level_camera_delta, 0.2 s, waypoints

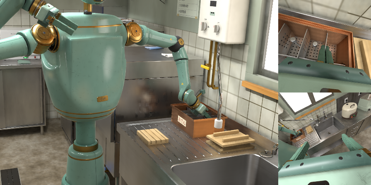R -231 138 1322, 86 51 6, 5 4 -100, 110. L 422 679 1990, 69 68 25, 35 -1 -94, 1. Base. Camera 1656, 1 26 96, 100 -4 0

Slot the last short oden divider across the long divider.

R500500500500500500500 L500506500500500500499 B500501500
